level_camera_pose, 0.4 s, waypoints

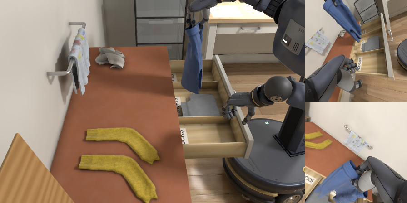R 165 502 1070, -14 99 0, -99 -14 -1, 0, tips 15 31 124, 21 46 124, 5 46 125, -13 47 121, -28 48 110. L 301 680 746, 0 100 0, 59 0 -81, 31, tips 15 -24 124, 21 -69 125, 4 -70 125, -13 -70 122, -28 -72 109. Base. Camera 1550, 0 63 77, 100 0 0
R541626517486599500401486499000t500500500i500500500m500500500r500500500l500500500 L575670436500600500559500419031t500500500i500500500m500500500r500500500l500500500 B500500500

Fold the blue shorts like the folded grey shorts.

Rt505540480i496479488m500491494l500501500 Lt500501500
